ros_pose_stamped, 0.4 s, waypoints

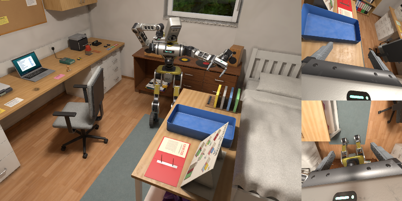R 333 -74 429, 0 0 -100, 0 -100 0, 110. L 586 429 360, 61 -49 -62, -45 -86 24, 110. Base. Camera 2246 176 1138, -82 -14 -56, -17 98 1
right_pose: {position: {x: 0.3334, y: -0.0744, z: 0.4291}, orientation: {x: -1.000, y: 0.000, z: 0.000, w: 0.000}}
right_gripper: {position: 0.1100}
left_pose: {position: {x: 0.5859, y: 0.4289, z: 0.3598}, orientation: {x: 0.885, y: -0.165, z: 0.384, w: 0.205}}
left_gripper: {position: 0.1100}
base: {forward: 0.0000, left: 0.0000, turn_left: 0.000}

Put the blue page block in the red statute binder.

right_pose: {position: {x: 0.3329, y: -0.0747, z: 0.4295}, orientation: {x: -1.000, y: 0.000, z: 0.000, w: 0.000}}
left_pose: {position: {x: 0.5649, y: 0.5471, z: 0.2798}, orientation: {x: 0.903, y: -0.126, z: 0.394, w: 0.113}}
